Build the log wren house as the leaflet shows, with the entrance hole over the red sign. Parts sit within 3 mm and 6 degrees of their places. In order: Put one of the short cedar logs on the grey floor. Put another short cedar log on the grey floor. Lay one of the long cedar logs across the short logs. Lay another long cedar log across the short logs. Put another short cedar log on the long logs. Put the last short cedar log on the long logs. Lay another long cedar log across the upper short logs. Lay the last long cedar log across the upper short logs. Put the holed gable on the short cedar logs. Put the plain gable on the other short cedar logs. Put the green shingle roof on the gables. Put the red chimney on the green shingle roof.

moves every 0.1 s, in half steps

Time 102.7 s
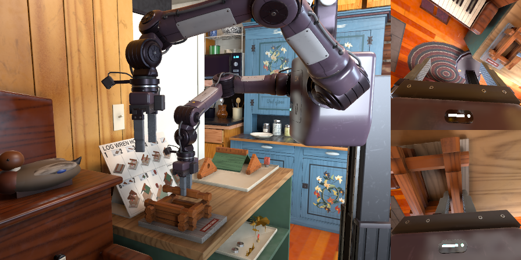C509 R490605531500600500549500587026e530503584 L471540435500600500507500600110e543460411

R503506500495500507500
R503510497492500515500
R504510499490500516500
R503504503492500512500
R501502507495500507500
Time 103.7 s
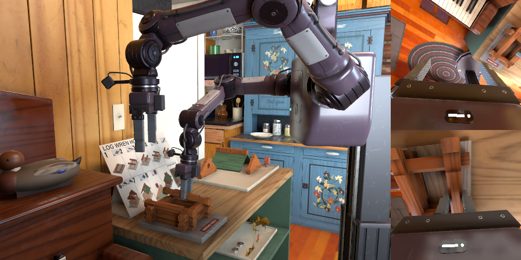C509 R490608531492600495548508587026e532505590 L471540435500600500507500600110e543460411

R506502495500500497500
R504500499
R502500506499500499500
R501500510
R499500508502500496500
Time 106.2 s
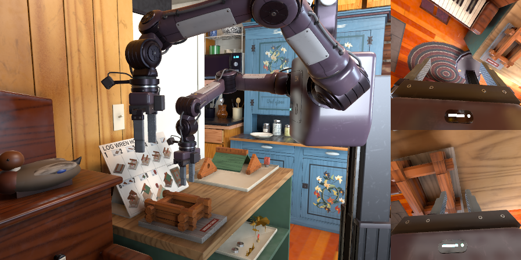C509 R492596541500600500559500581040e535499595 L471540435500600500507500600110e543460411

R521474602499534499500e545486569
R520482605499534499500
R522488603500534500500
R521490602500534500500
R521494602501534499500
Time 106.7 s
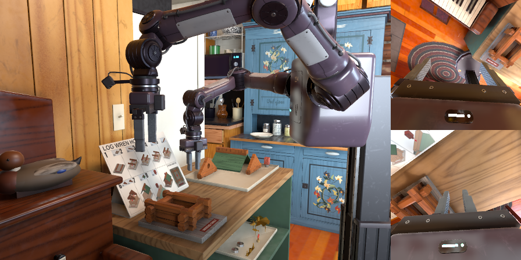C509 R497591569500600499582501558028e551497614 L471540435500600500507500600110e543461412

R519492603501534499500
R519492603501534501500
R521492602501534501500e552500534
R522492603500534500500e549498529
R521492602500534500500
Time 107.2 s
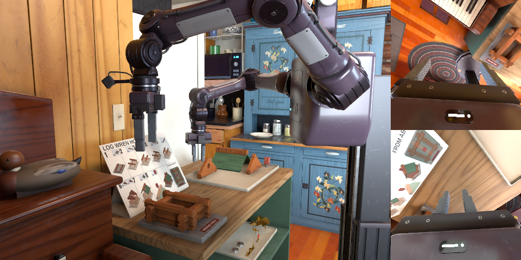C509 R502589598500600499596501528028e567498626 L471540435500600500507500600110e543460412

R521492602501536499500
R521490602501536499500
R521492602500534500500
R521492602501534501500
R522492601503534500500
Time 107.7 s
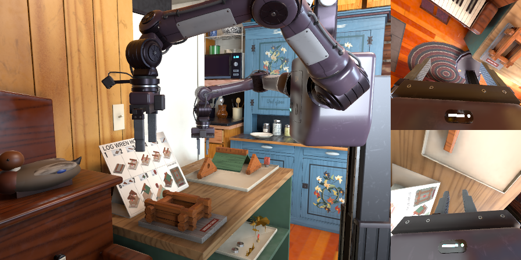C509 R507588626500600499600500495028e579500631 L471540435500600500507500600110e543461412

R522492601501534499500e507496502
R519494600500534500500
R518500602501534501500
R521508599500534500500
R519518590501532499500
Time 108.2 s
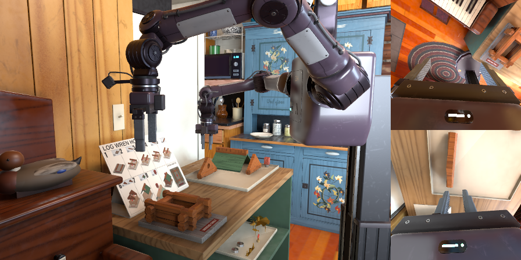C509 R512588655500600499593500463028e580500631 L471540436500600500507500600110e543460412

R517532576503528500500
R511538552503518500500
R508536525501510501500
R504524507
R503510500
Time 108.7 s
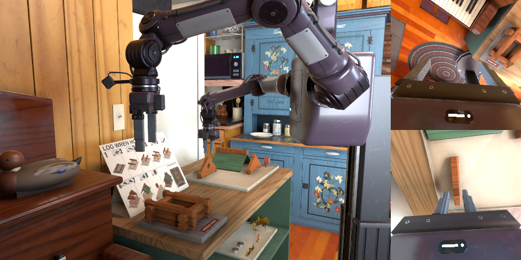C509 R514597668500600500586500449028e575504630 L471540436500600500507500600110e543460411

hold
hold
hold
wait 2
R502496493
hold
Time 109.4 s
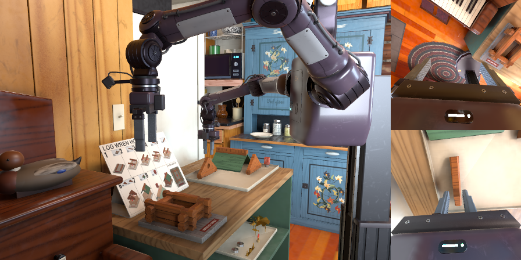C509 R514598667499600500586500449028e575504630 L471540436500600500507500600110e543460412

hold
hold
R504506499
R504522499501500499500
R503548497
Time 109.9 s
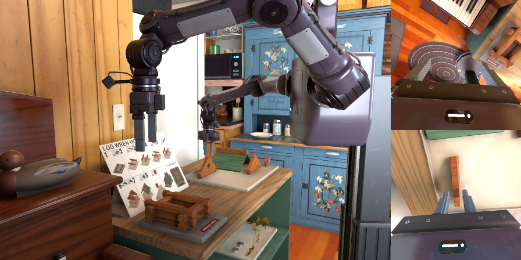C509 R514600667500600500586500449028e574505629 L471540436500600500507500600110e543460412

R502566496
R503552497
R503526497
hold
hold
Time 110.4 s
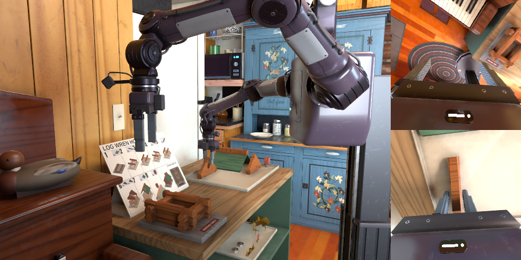C509 R514611667500600500586500449028e571510628 L471540436500600500507500600110e543460411

R503496497500500500500
R502498496500500500472
hold
hold
hold
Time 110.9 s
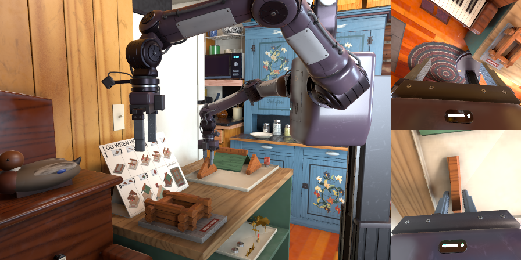C509 R514611667500600500586500449028e570510628 L471540436500600500507500600110e543460412

hold
hold
R503494497
R503480497
R502462493
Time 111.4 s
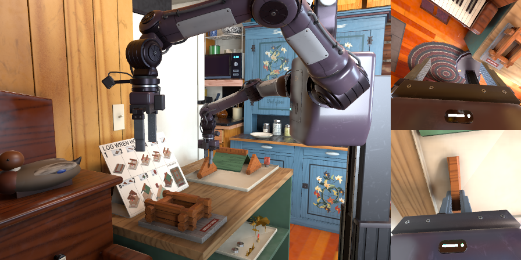C509 R514610667500600500586500449015e571509628 L471540436500600500507500600110e543460412

R500444476e516472510
R500434455e528466510
R497438428
R494452406
R494464396
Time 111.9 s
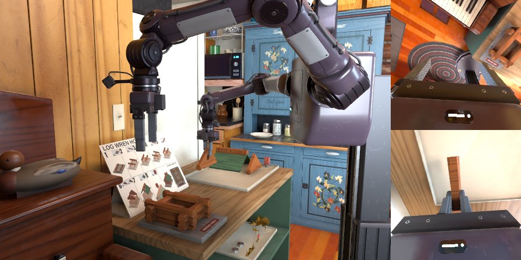C509 R513595653500600501586501449015e581502632 L471540435500600500507500600110e543460411

R492472395
R491480393499498499500
R492484392
R493484389e478492493
R494484391e469488490
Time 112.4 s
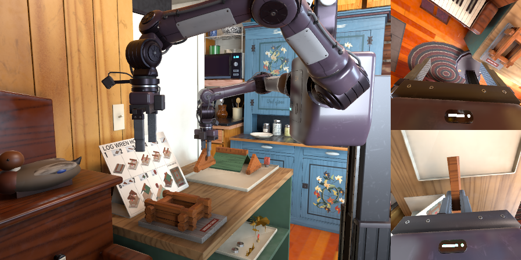C509 R510590624500600501586500450015e581501632 L471540436500600500507500600110e543460412

R492482392e462488488
R492484392e457484485
R492486392499498501500e453478480
R491484393e444474472
R491482393e440470468
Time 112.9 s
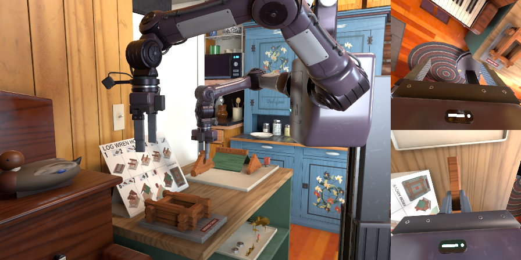C509 R507586594500600501587500450015e570496627 L471540435500600500507500600110e543461412

R492484392e436464461
R492486392e433474455
R492484392e434486452
R492484392e433478442
R494486393e436466434
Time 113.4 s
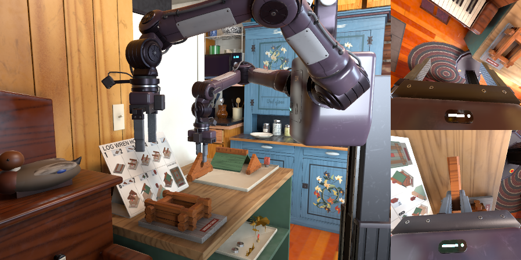C509 R505583565500600501587500450015e553489615 L471540435500600500507500600110e543460412

R492484395
R492484395
R492486392
R491490393e449484412
R492496395500498500500e456478408
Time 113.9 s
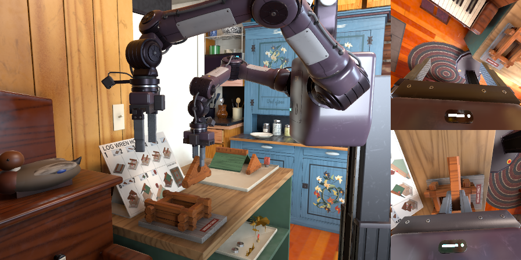C509 R502579535500600501587500450015e538484594 L471540435500600500507500600110e543460412

R492502397e460494407
R494520409e465516419
R496534426e472526429
R498538456e482526452
R501534483
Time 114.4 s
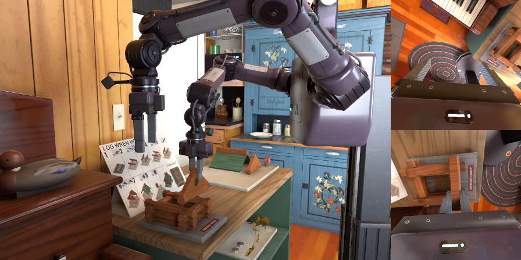C509 R500586513500600501587500451015e529487574 L471540435500600500507500600110e543460412

R501518499
hold
R503498503499500501500
hold
hold
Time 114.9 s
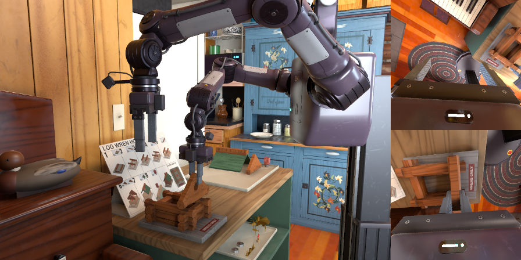C509 R500588512500600500587500451015e529489574 L471540435500600500507500600110e543460411

hold
hold
R504498504
R504498507
hold
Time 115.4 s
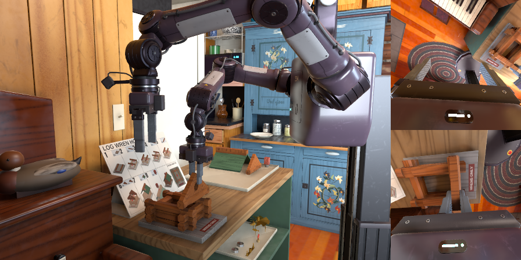C509 R500588513500600500587500451015e529489574 L471540435500600500507500600110e543460411

hold
hold
R502504496508500503500
R502508493518500505500
R503508492519500507500
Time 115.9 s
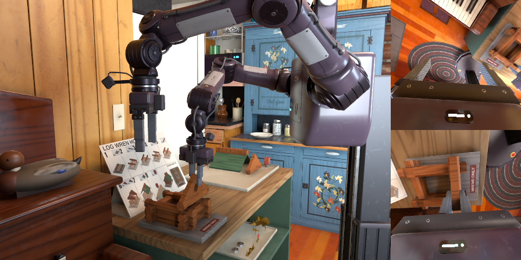C509 R499590512498600507587505451015e528489569 L471540435500600500507500600110e543460411

R506504495514500507500
R508502501507500505500
R512500508
R509504508496500498500
R502506506493500498500
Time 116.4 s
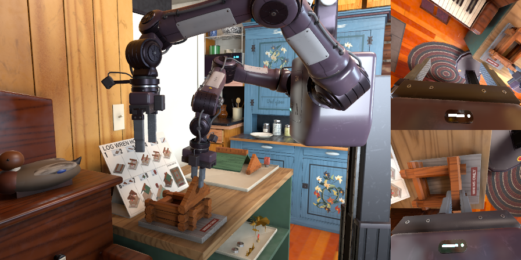C509 R501591512495599512587510452015e528489565 L471540435500600500507500600110e543460412

R497506503495500497500
R494504500496500498500
R497504500
R501502501497500503500
R507500505
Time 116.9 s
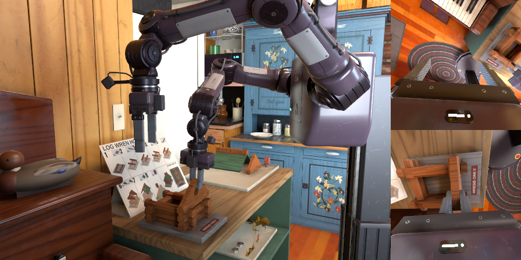C509 R500592512496600508587508452015e528490568 L471540435500600500507500600110e543460411

R511500506497500500500
R508500506496500498500
R502502506493500495500
R497504505489500494500
R494504505489500494500
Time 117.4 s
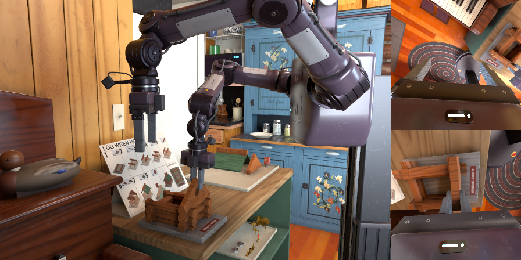C509 R500593513498600503587503451015e528491572 L471540435500600500507500600110e543460412

R497502505
hold
hold
R503500503500500500512
hold
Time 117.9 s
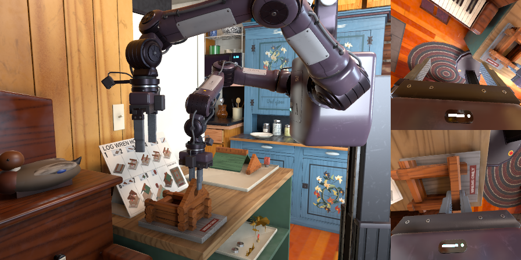C509 R499594513500600500587500451015e528492574 L471540435500600500507500600110e543460411

hold
hold
hold
hold
R503496500
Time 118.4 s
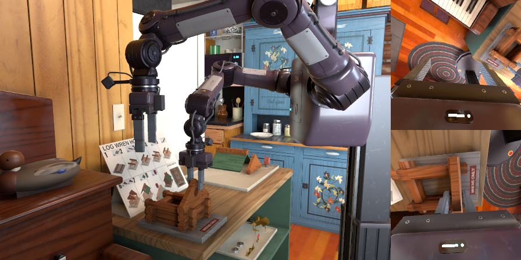C509 R499594513501600500587500451027e528492574 L471540435500600500507500600110e543460412

R503480500
R503462503e504476499
R496440517
R487426533
R476430561
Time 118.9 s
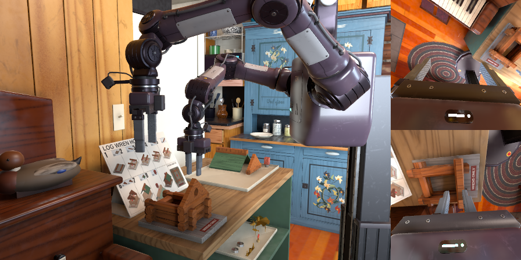C509 R497580518500600500587500452027e531485577 L471540435500600500507500600110e543460411

R471446576
R480470553
R493490519
hold
hold
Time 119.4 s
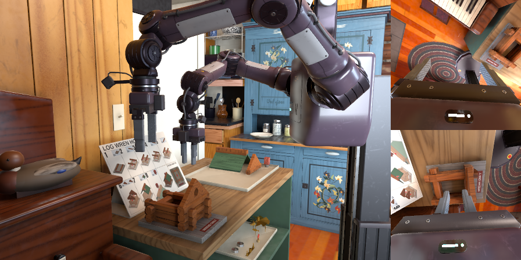C509 R493575527500600500587500451027e534481584 L471540435500600500507500600110e543460412

hold
hold
L504496504
R503502503e498494494 L503490503e493496507
Re495488494 L503480503e493486507
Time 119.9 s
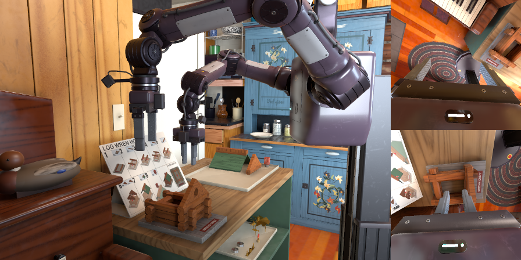C509 R493575527500600500587500451027e534480584 L471539435500600500507500600110e543460411

Re492488494 L504472502e493476507
Re492488494 L504468502e493472507
Re492486494 L503464500e493468507
Re492486494 L504464502e491466508
Re492486494 L503466503e491468508
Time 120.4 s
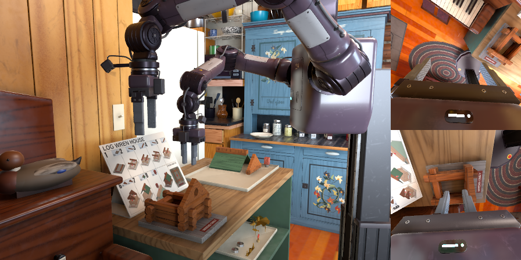C509 R493575527500600500587500451027e532476583 L471530435500600500507500600110e543451411

R503498503e493488493 L503468503e491472508
Re495490494 L504474502e493478507
L504482502e494486508
hold
hold
hold
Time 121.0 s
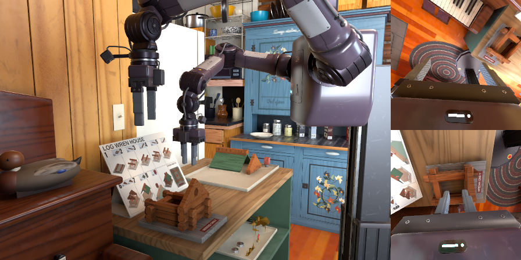C509 R493575527500600500587500451027e531473583 L471525435500600500507500600110e543446411

hold
R503496500
R502496496 B499498500
R499498490 B499495500
R499500487 B498492500
R495498486 B498490500
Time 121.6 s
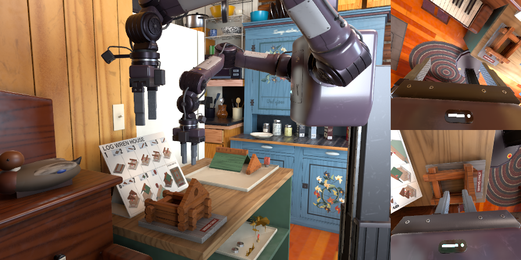C509 R493575526501600500587500451027e531474583 L472525436500600500507500600110e544446413

R495498483 B497488500
R494498478 B497487500
R493500474 B496486500
R495498473 B496486500
R496498474 B496486501
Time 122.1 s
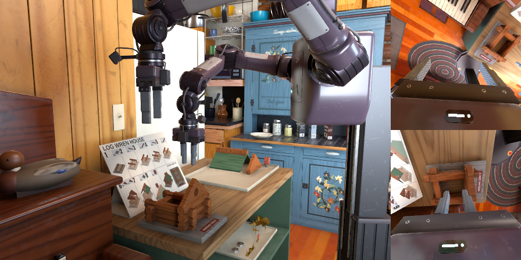C509 R493575527501600500587500451027e532475583 L474525444500600500507500600110e546446420

R496498477 B497487501
R497500481 B498489500
R497498484 B498491499
R496498490 B498493500
R500498494
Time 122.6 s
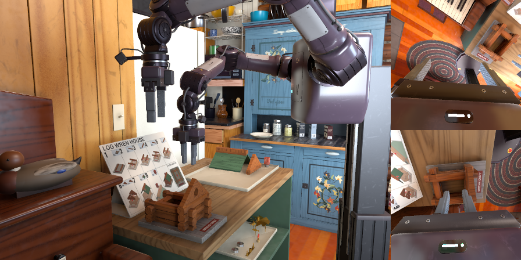C509 R493575527501600500587500451027e532476583 L476525450500600500507500600110e548446426

R503498497
hold
hold
hold
hold
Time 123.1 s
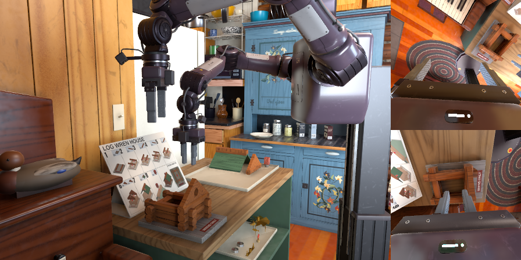C509 R493575526501600500588500452027e532476583 L476525449500600500507500600110e548446426

hold
hold
hold
hold
R512500516
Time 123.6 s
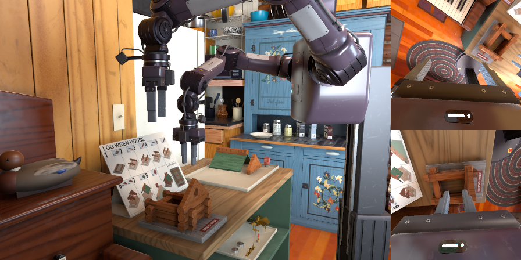C509 R493575526500600500587500452027e532476583 L476525449500600500507500600110e548446426

R520500535
R532502560
R543504579
R552504592
R556504597e536492586
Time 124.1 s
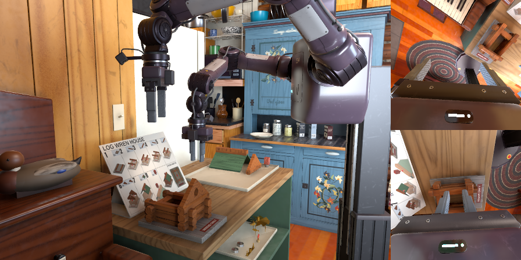C509 R502576543500600500587500452027e537475601 L476525450500600500507500600110e548446426

R556504597e544492586
R556504597500502500500e550496581
R556506597e557498580
R555506598
R556506600
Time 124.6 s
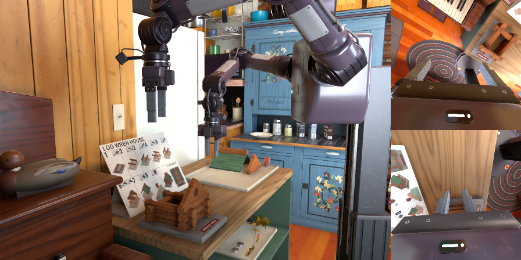C509 R517577570500600500587500451027e553474625 L476525449500600500507500600110e548446426

R556504600
R555504598e591526569
R555506598e598534563
R555506598e602532552
R555504595
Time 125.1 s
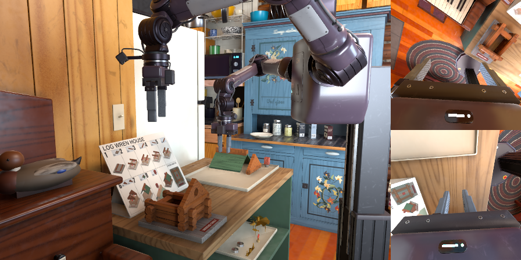C509 R532579597500600500587500451027e581481644 L476525450500600500507500600110e548446426

R557504594500502500500
R556506597
R555506595
R555506595e594532500
R555504595e583516494
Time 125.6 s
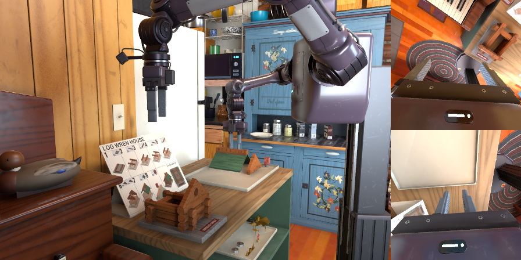C509 R546581624500600499587500450027e613492648 L476525450500600500507500600110e548446426

R556504597e574496490
R555504595e557486489
R552504595503502500500e547478490
R552504595e539480490
R555504595e531484486
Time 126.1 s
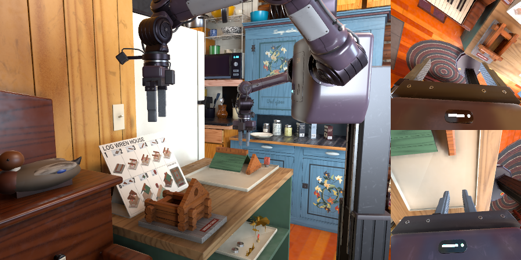C509 R561582651500600500586500449027e631489645 L476525450500600500507500600110e547446426

R555506595e525490492
R554510594e517494495
R555514593e506498498
R554522591
R546536579
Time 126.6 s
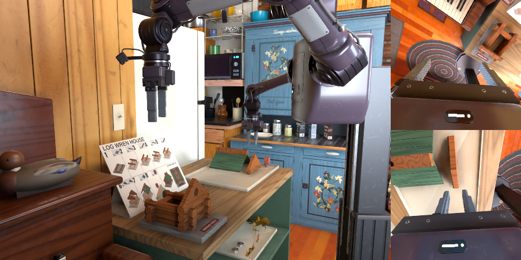C509 R576586677500600500586500449027e634487643 L476525450500600500507500600110e547446426

R537546563
R523544538
R510536515
R504520502
hold
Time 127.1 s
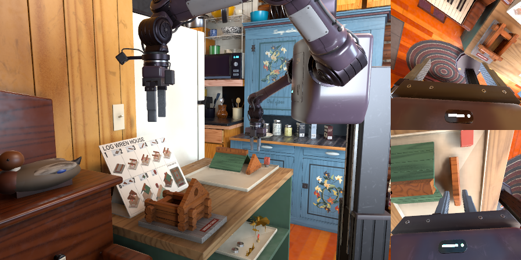C509 R581597687500600500586500449027e629488645 L476525450500600500507500600110e547446426

hold
R503498497500502500500
R501498499
hold
hold
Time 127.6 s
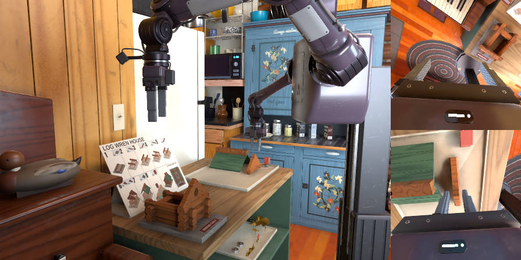C509 R581597687500600500586500449027e629488645 L476525450500600500507500600110e547446426

hold
R503496495
R502496493
R502498493
hold
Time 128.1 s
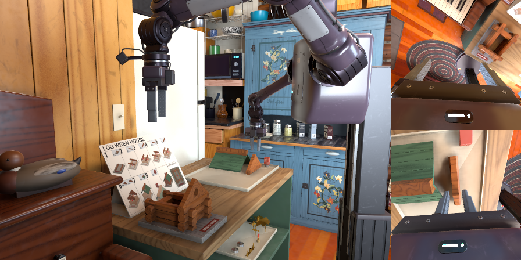C509 R581597686500600500586500449027e629488645 L476525450500600500507500600110e547446426

hold
R501500499
R500508500
R499522501501498501500
R500548500
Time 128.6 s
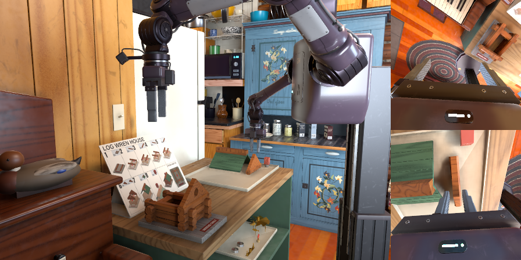C509 R581600687500600500586500449027e628488646 L476525450500600500507500600110e547446426

R500566497
R501552499
R501526499
hold
hold
